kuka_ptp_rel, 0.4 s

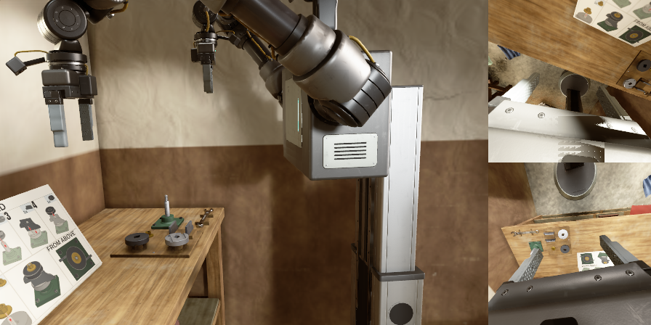R joints 144 26 -93 121 -81 53 -172, 354 -158 538, 0 0 -100, 0 100 0, 110. L joints 130 15 -128 77 -74 43 144, 593 223 438, 0 0 -100, 0 -100 0, 110. Torso joints 868. Base. Camera 304 911 489, -4 -99 -16, -100 5 -4

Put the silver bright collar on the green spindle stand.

R: PTP_REL {A1 -0.02, A2 0.03, A3 -0.06, A4 -0.04, A5 -0.03, A6 -0.03, A7 -0.10}
L: PTP_REL {A1 -0.03, A2 -0.21, A3 -0.02, A4 -0.24, A5 -0.05, A6 0.12, A7 -0.05}
SET_base({forward 0.0, left 0.0, turn_left 10.92})
